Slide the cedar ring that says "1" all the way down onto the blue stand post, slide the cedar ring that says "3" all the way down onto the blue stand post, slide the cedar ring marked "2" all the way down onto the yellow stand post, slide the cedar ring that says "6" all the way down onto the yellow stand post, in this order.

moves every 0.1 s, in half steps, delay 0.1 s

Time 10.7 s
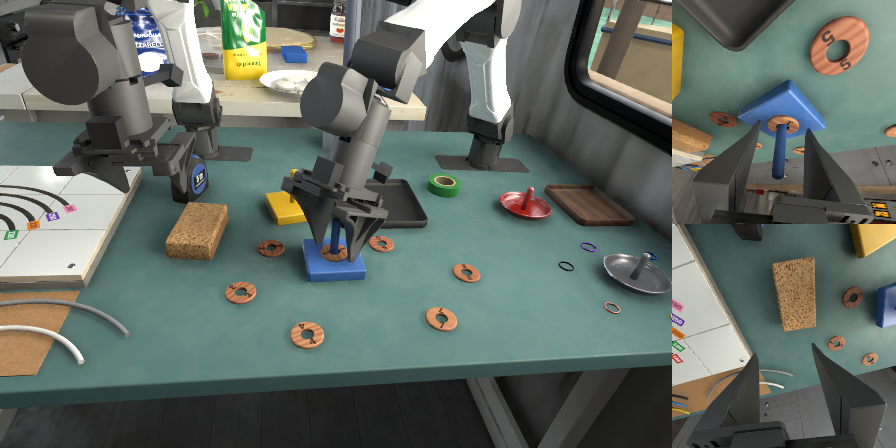C533 R448571371502600497600499509065 L505589372472589464575497434058

R592512407441472498496 L600352559508486496500
R589510410439470498500 L616358543505472498500
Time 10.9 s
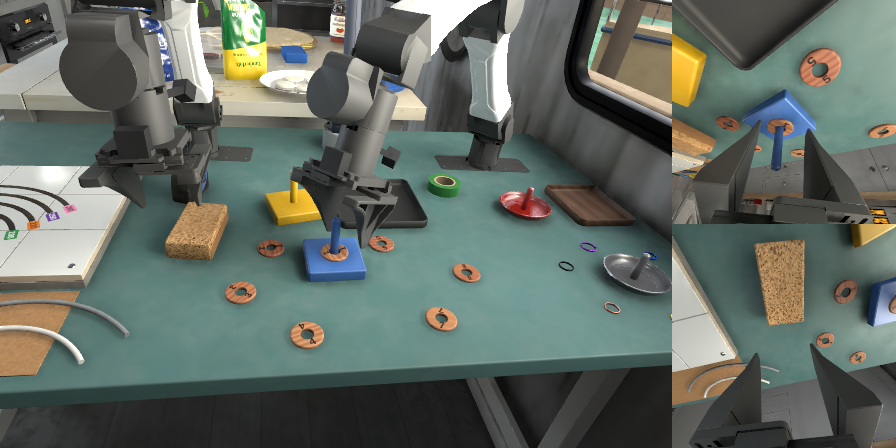C533 R454574367503599489599499515061 L509584376475591467575497434058

R586506418439468500500 L629392531510460497500
R580520430449470501500 L648442525515452493500
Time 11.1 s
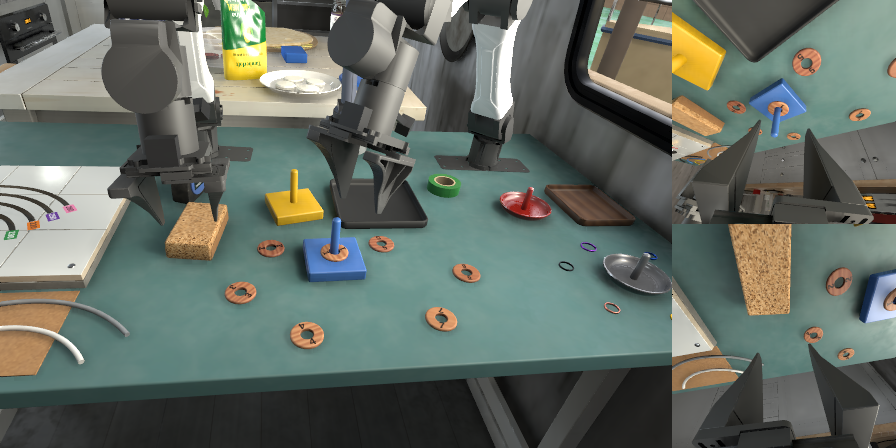C533 R461576362505598479598500522061 L514570378474590464578498437058

R572540445463474502497 L662486523523450489500
R570546446474482501500 L670508530526454488500
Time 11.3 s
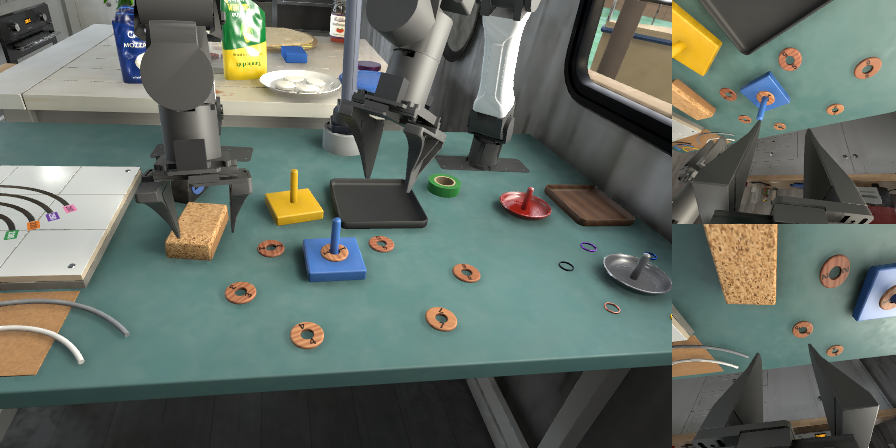C533 R466578359507595470596502529058 L524565378477590463584499446058

R566542445481490500500 L672506535523458489500
R547552462491496501500 L672496535520460492500
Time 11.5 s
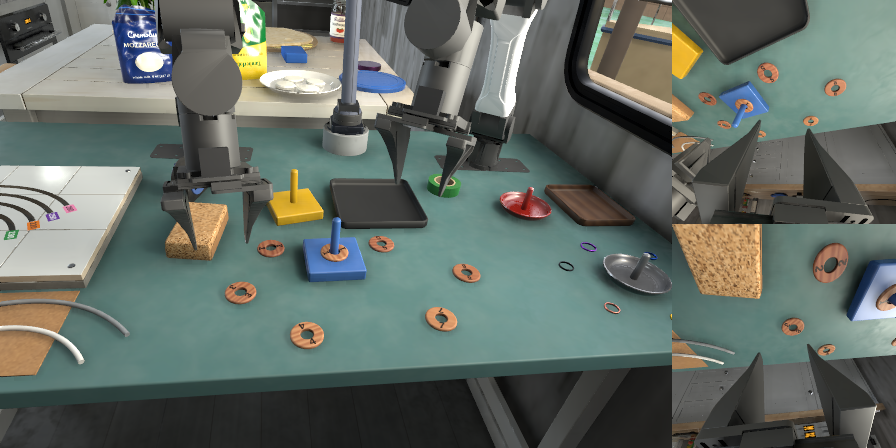C533 R471580356509593465594504533058 L535568379484593467589499455058

R527566488504498506500 L667488538517464495500
R512554502 L656486534516468497500
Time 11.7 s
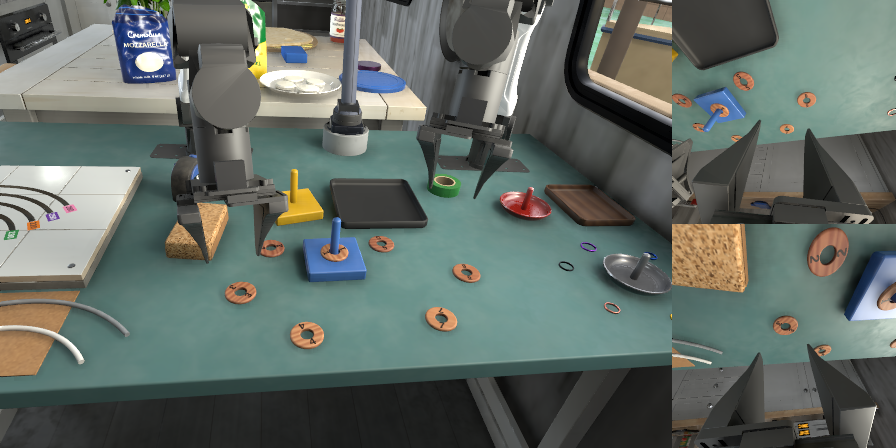C533 R475584354509593464594504535058 L548568381490595470593499464058

R502536505 L644490531516472497500
L615494528513478498500
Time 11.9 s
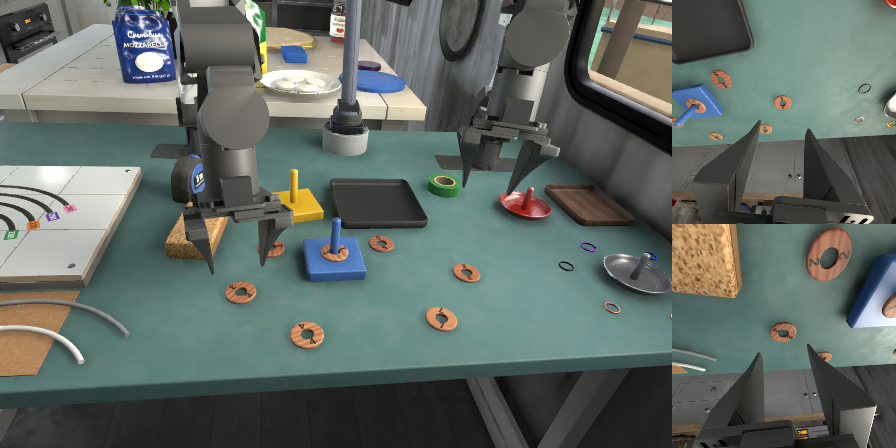C533 R476587354509593466593504535058 L559567381493596471597499474058

L583498523509486499500
L548498521506492500500
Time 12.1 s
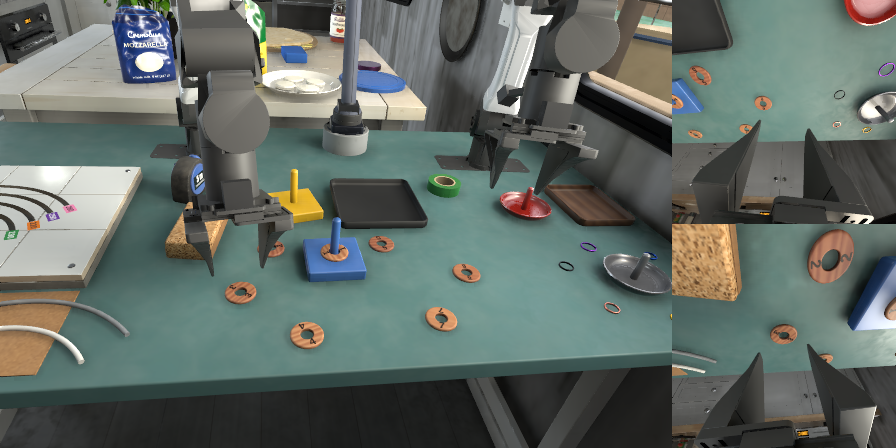C533 R475588355509594466593504535058 L568567382496596474598498481058

hold
hold
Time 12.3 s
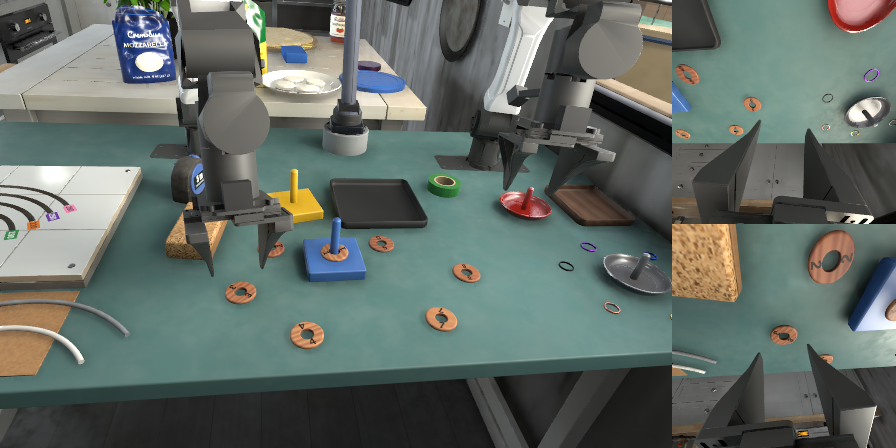C533 R475588355509594466593504535058 L572568383498597475599498484058

L504492514
R501516503
R506522494497502501500
R511530481490502499500
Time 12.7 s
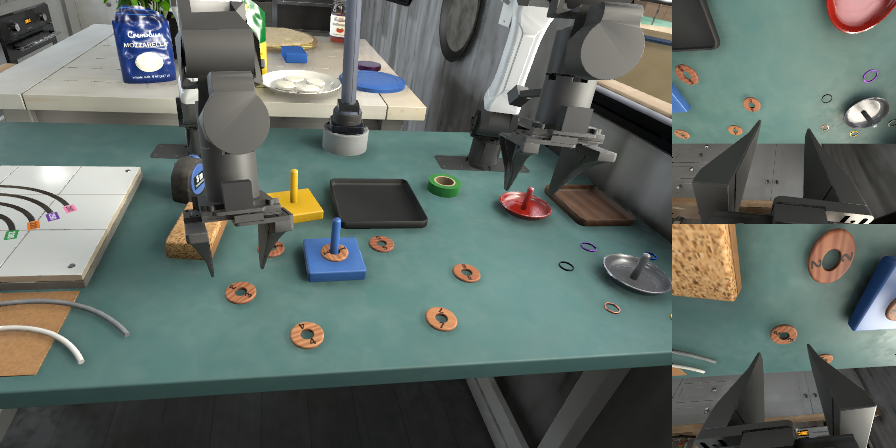C533 R475588354509593465593504535058 L572568383498597475599498484058

R514542477486500497500
R512554483486500497500
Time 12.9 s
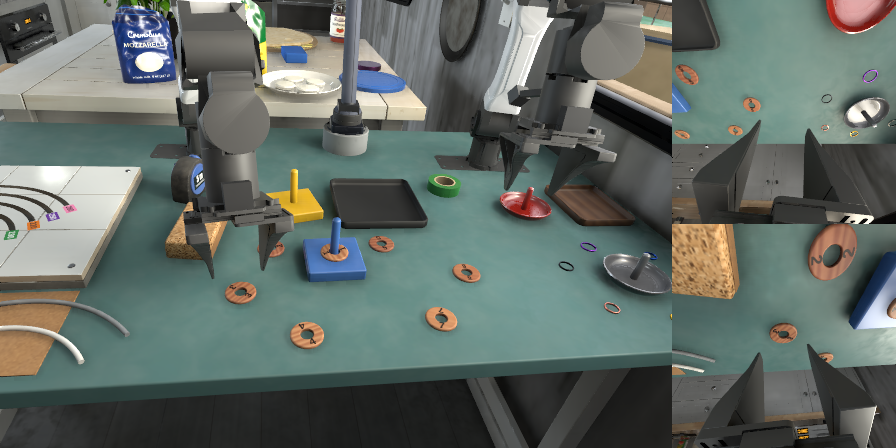C533 R476588353509593464594504535058 L572568383498597475599498484058

R510558491
R507554498
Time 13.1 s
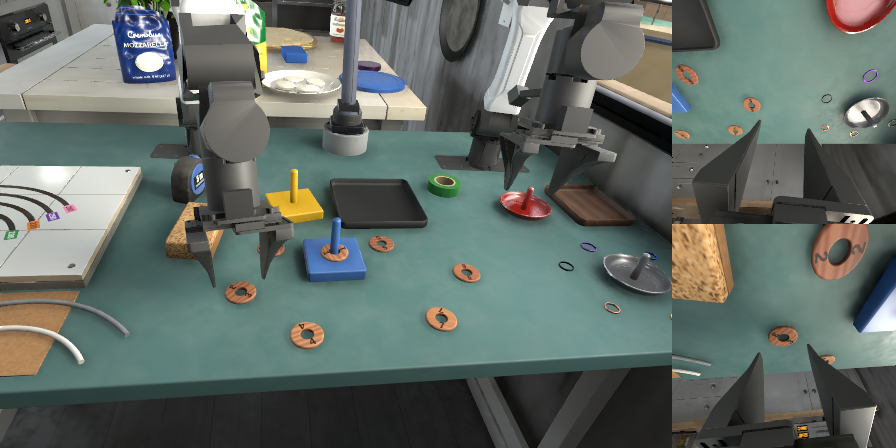C533 R476591353510592461594504535058 L572568383498597475599498484058

R502548505497500501500
R500542511501500503500
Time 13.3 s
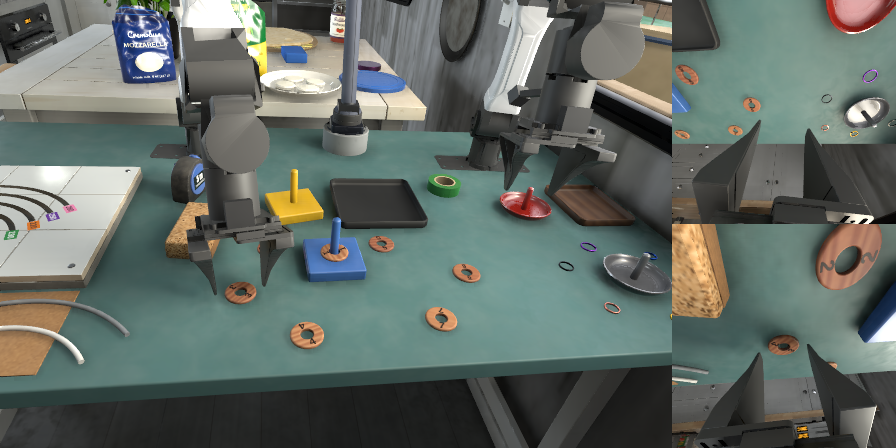C533 R476594353510591461594504535058 L572568383498597475599498484058

R498536512
R498530512503502503472
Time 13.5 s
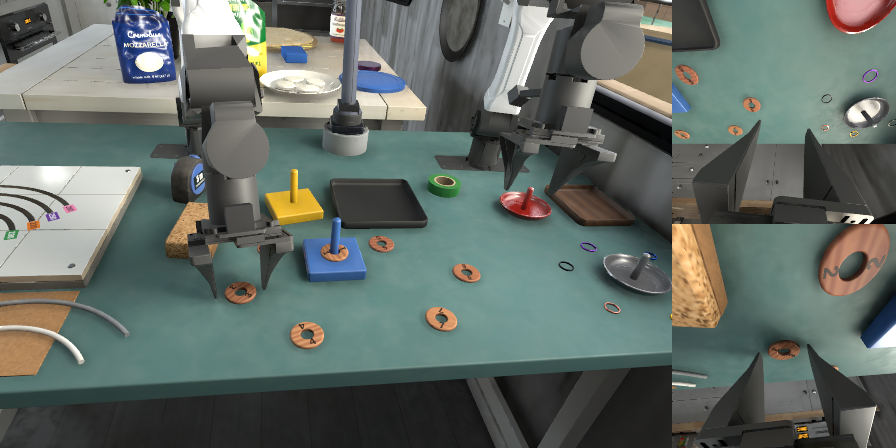C533 R476596353511591460594504535058 L572568383498597475599498484058

hold
hold
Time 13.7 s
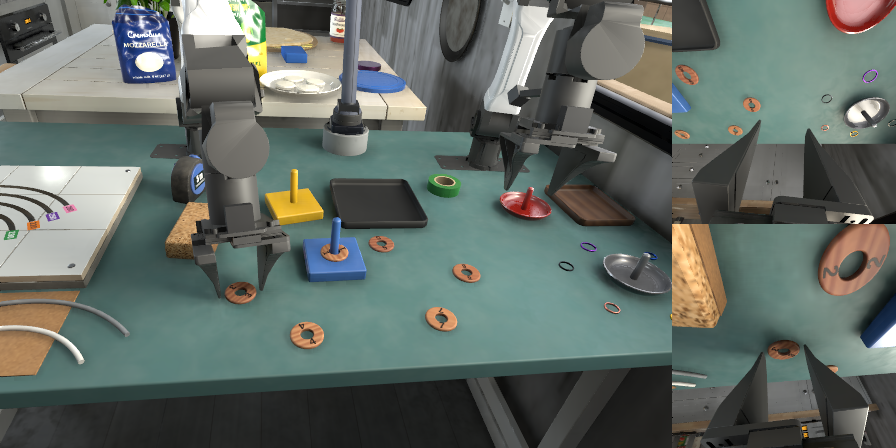C533 R476596353511591460594504535040 L572568383498597475599498484058

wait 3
R497506520507500505500
R497476527511498506500
R497434539513496507500
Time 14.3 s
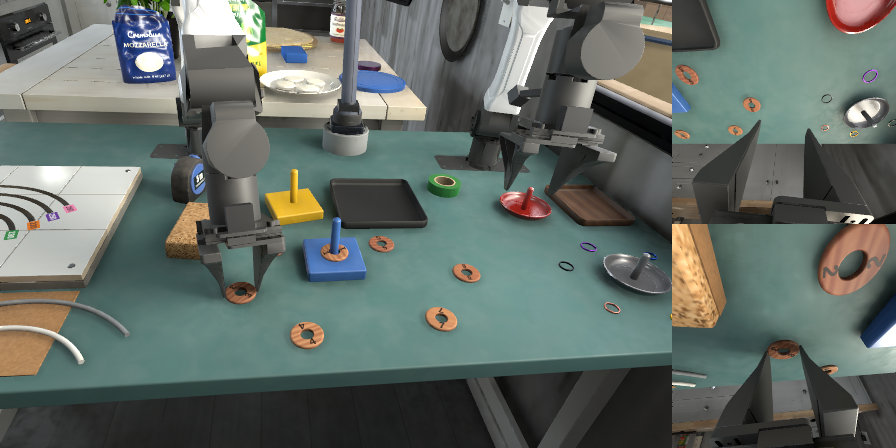C533 R476596353511591460594504535039 L572568383498597475599498484058

R500388549514492507500
R514346543507490505500
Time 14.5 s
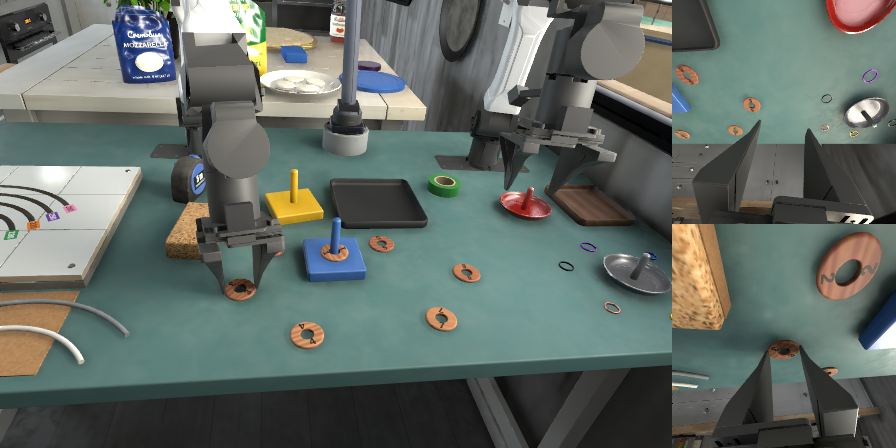C533 R476595355510593463593504535039 L572568383498597475599498484058

R531318532496486501500
R550328526489474496500
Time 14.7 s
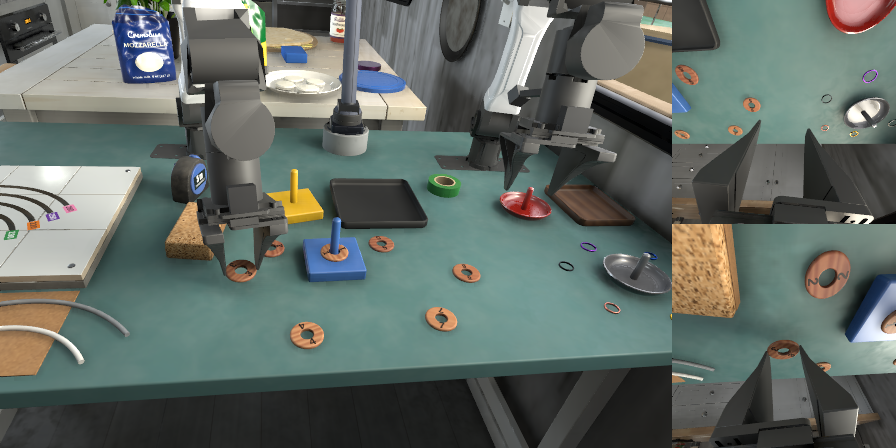C533 R476586357509594466593504537039 L572568383498597475599498484058

R561362530489462494500
R573406540496452494500
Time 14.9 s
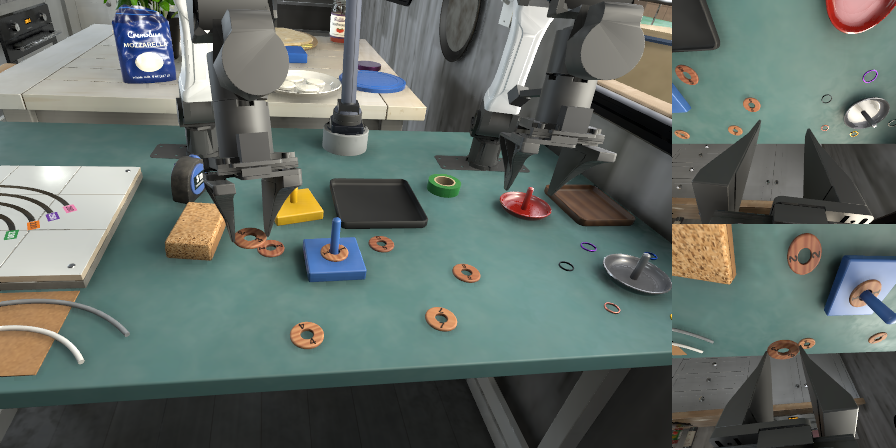C533 R480573357513591461591505540039 L572568383498597475599498484058

R579442551499446496500
R584472561503444497500
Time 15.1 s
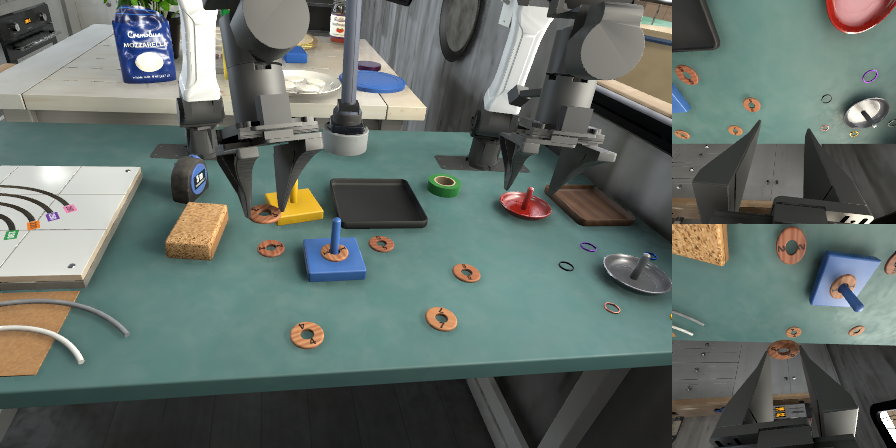C533 R485567358517590461587505549039 L572568383498597475599498484058

R586494568505444498500
R586508562503446499500
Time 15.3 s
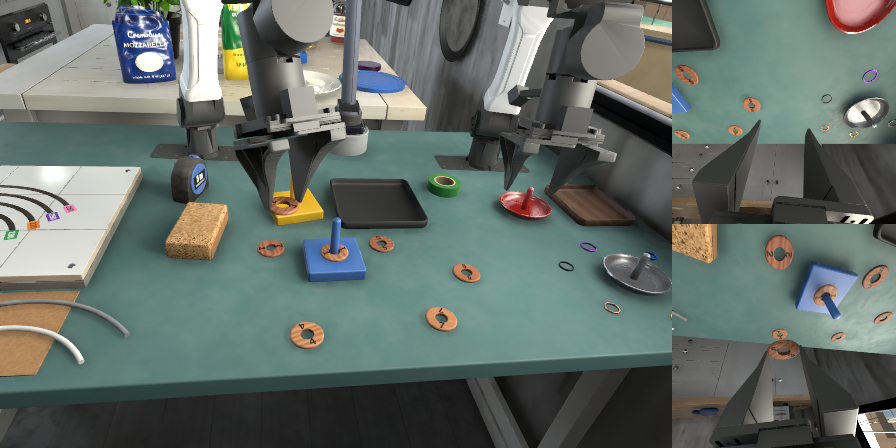C533 R491567362521591464581504559039 L572568383498597475599498484058

R580522549503450499500
R573534540
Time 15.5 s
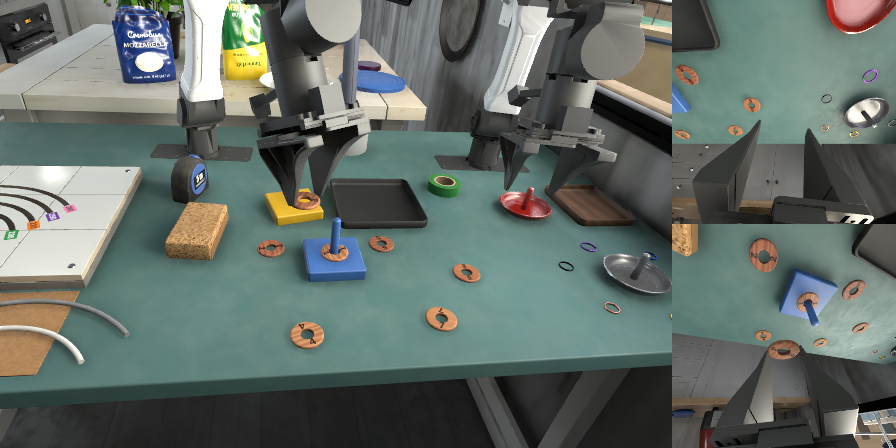C533 R497567366526591467573504568039 L572568383498597475599498484058

R567540528500476500500
R552544520500486500500
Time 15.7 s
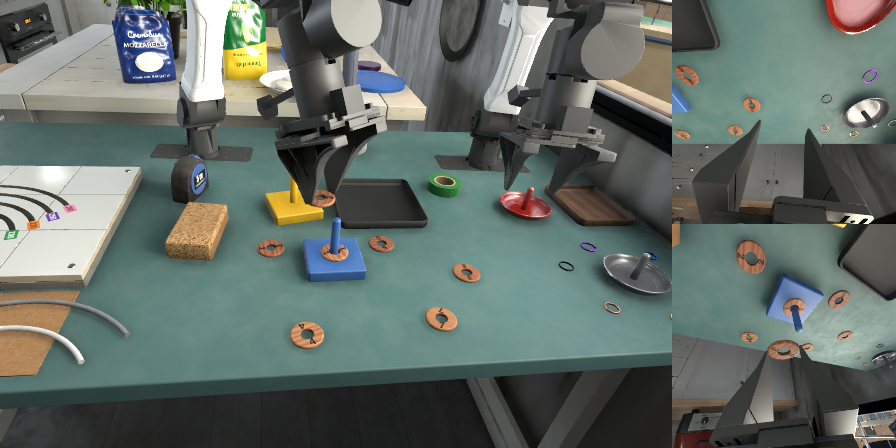C533 R501568369528591470567504574039 L572568383498597475599498484058

R536550519503490503500
R520548516
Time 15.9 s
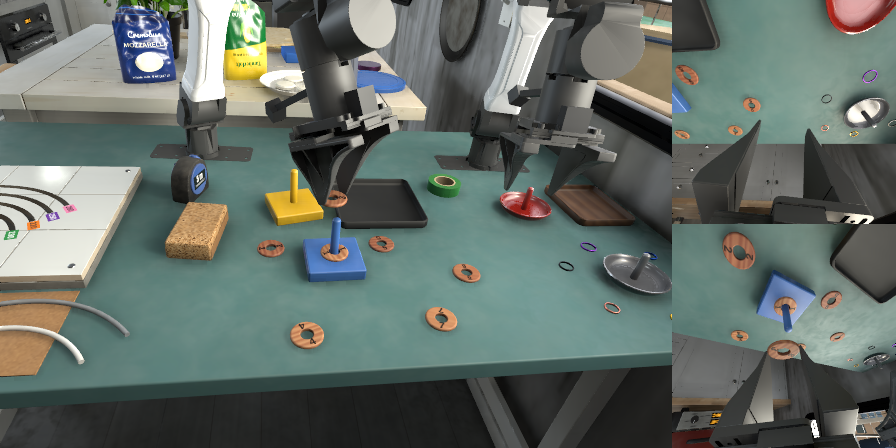C533 R505569371530591470565504576039 L572568383498597475599498484058

hold
hold
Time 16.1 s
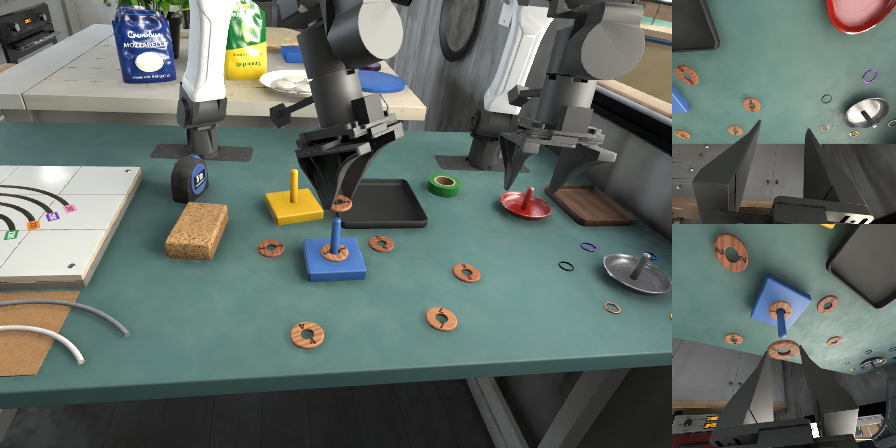C533 R506571372529591471564504577039 L572568383498597475599498484058

hold
R512528496500498500500
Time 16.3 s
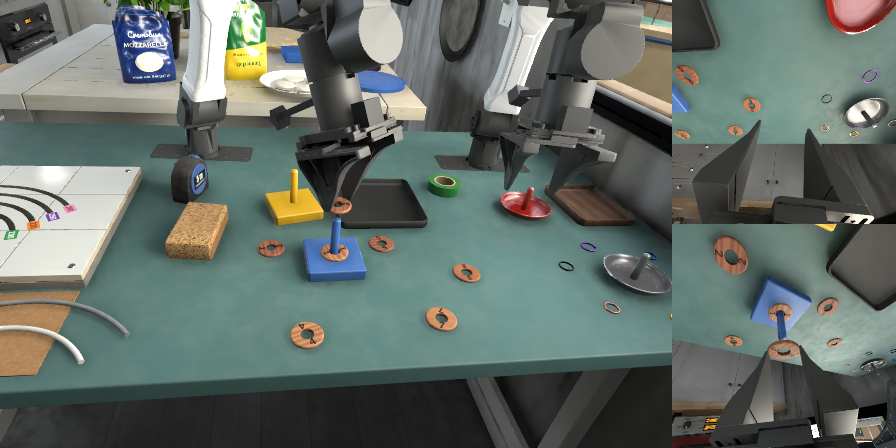C533 R506572372529591472564504577039 L573568383498597475599498484058

R514536490496500499500
R514548490
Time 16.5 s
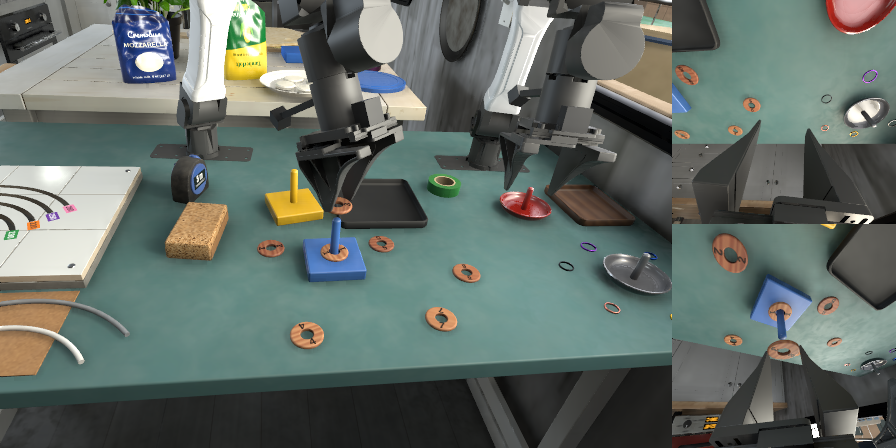C533 R506572371530591471564504577039 L573568383498597475599498484058

R513558494
R505562504502498501500
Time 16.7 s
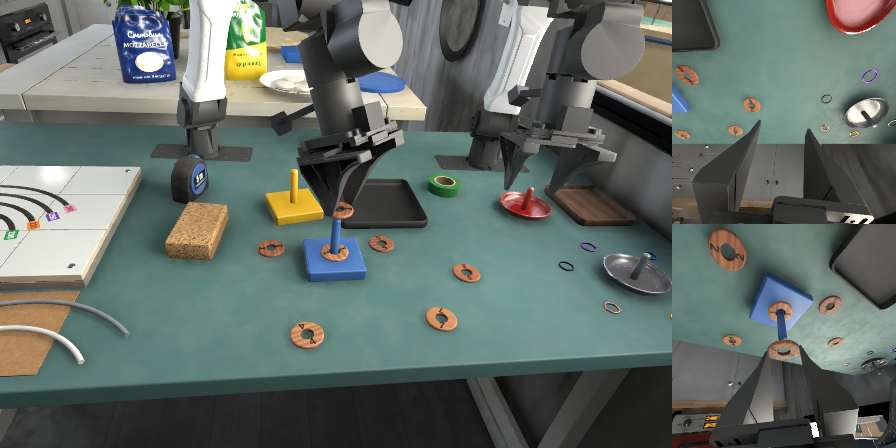C533 R507574371530591470564504577039 L573568383498597475599498484058

R498562512505498504500
R495552513
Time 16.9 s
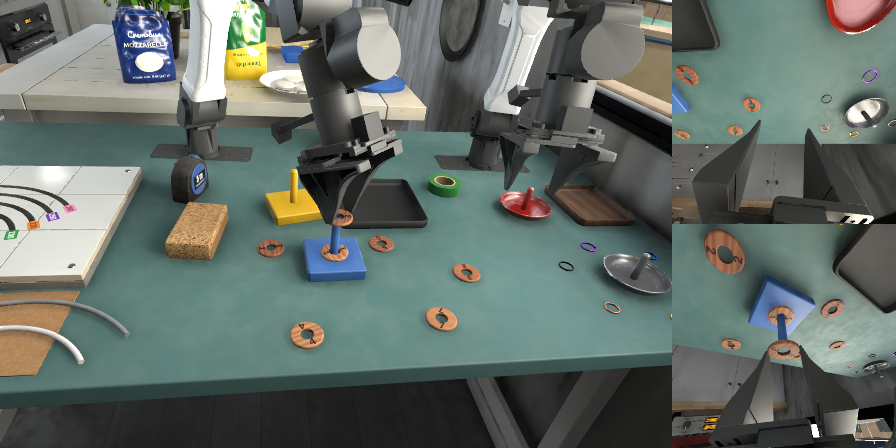C533 R507577371530591470564504577039 L573568383498597475599498484058

hold
hold
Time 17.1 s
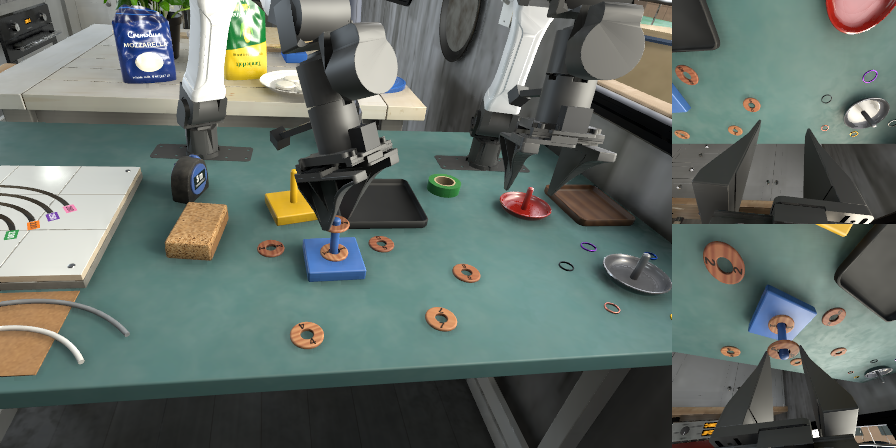C533 R506580372529591471564504577039 L573568383498597475599498484058

R503520503
R504520501
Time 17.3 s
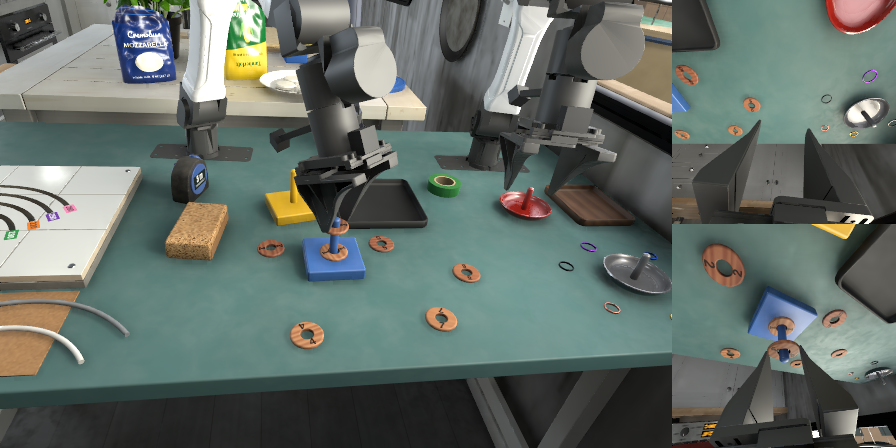C533 R506580372529591471564504577039 L573568383498597475599498484058

R508526496498500499500
R512534491495500496500
R514546490493500495500
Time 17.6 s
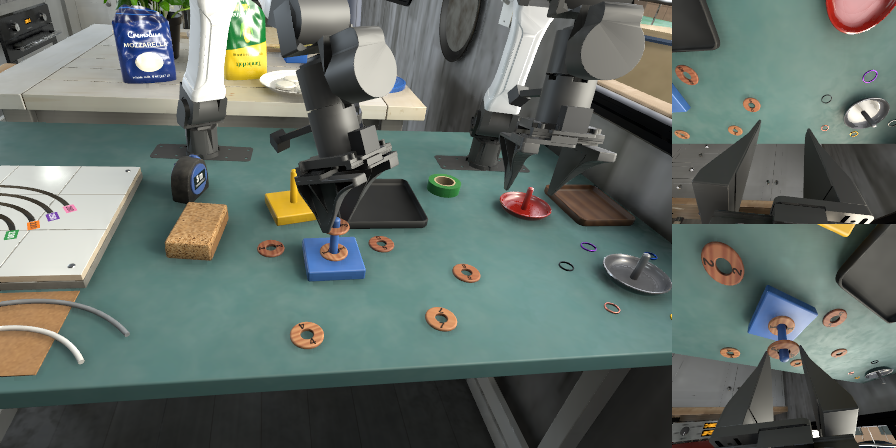C533 R506580372530591471564504577039 L573568383498597475599498484058

R513554492493500495500
R510558495
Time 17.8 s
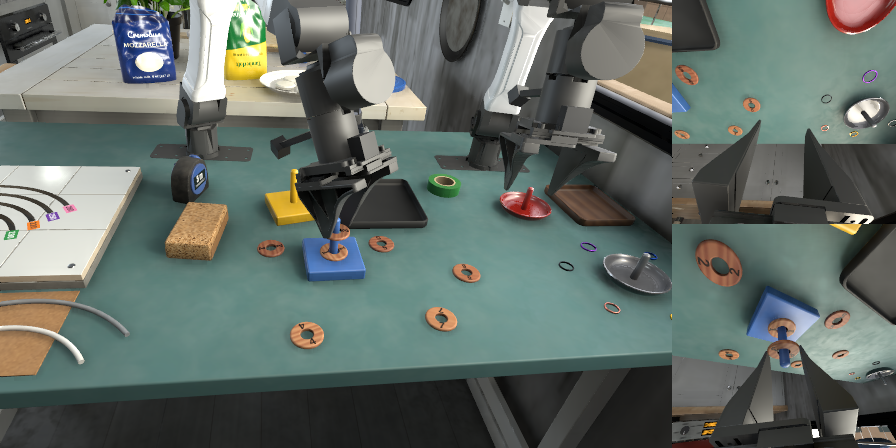C533 R507583371530590470564504577039 L573568383498597475599498484058

R506558500
R499556508500498500500
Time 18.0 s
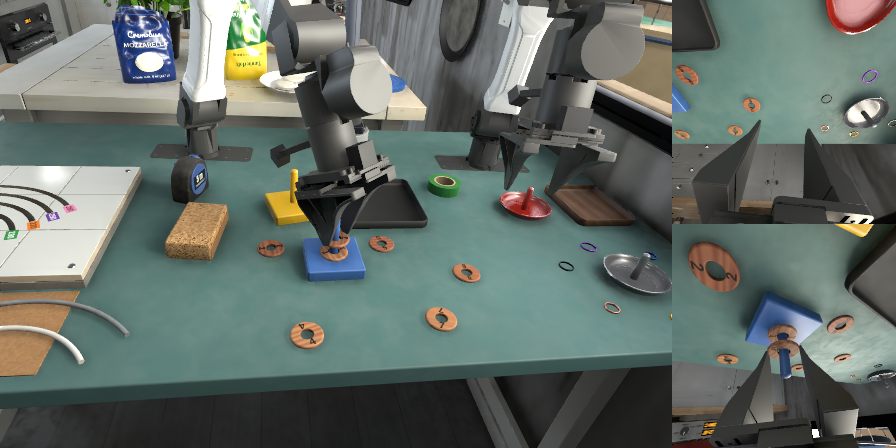C533 R507586371531590469564505577039 L573568383498597475599498484058

R495550515503498503500
R495538513
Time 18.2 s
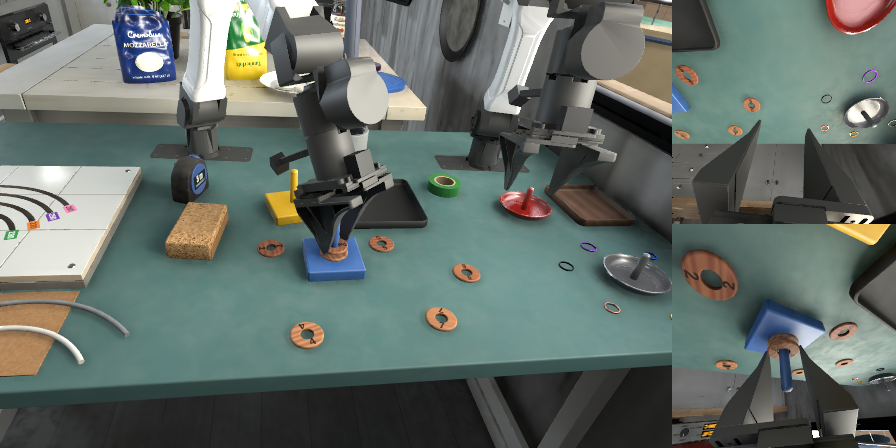C533 R506589372531590469564505577039 L573568383498597475599498484058

hold
hold
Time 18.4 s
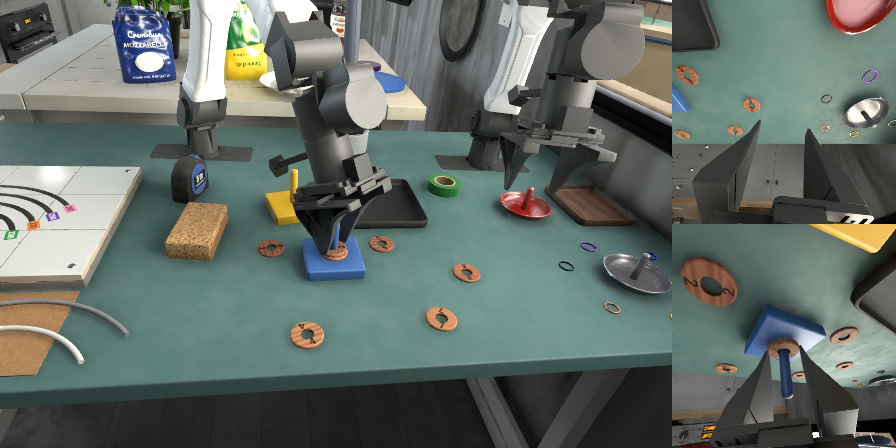C533 R506590372531590469564505577039 L573568383498597475599498484058

R499528510503500503510
hold
hold
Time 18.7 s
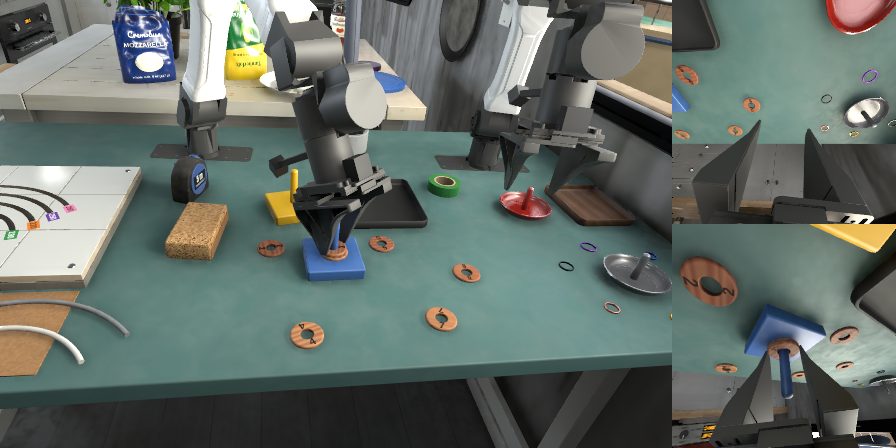C533 R506590372531590469564505577043 L573568383498597475599498484058

hold
R500498506501500503509
